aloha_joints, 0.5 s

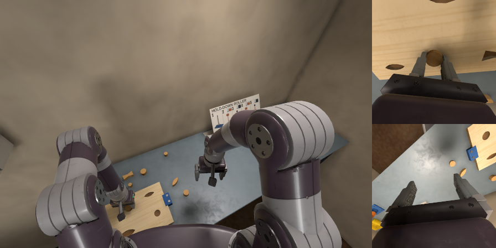R joints -15 6 18 126 0 30 15, 331 -116 248, 0 0 -100, 0 100 0, 94. L joints 20 35 43 109 0 -8 -14, 300 276 33, 0 0 -100, -10 99 0, 38. Torso joints 828. Base. Camera 25 -3 859, 72 -3 -69, -5 -100 0
[0.348, 0.612, 0.754, 1.906, 0.000, -0.132, -0.243, 0.40, -0.261, 0.110, 0.311, 2.202, 0.000, 0.520, 0.261, 1.00, 0.828, 0.000, 0.000, 0.000]

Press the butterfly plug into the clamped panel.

[0.349, 0.607, 0.749, 1.909, 0.000, -0.122, -0.245, 0.55, -0.260, 0.113, 0.312, 2.200, 0.000, 0.517, 0.260, 1.00, 0.829, 0.000, 0.000, 0.000]
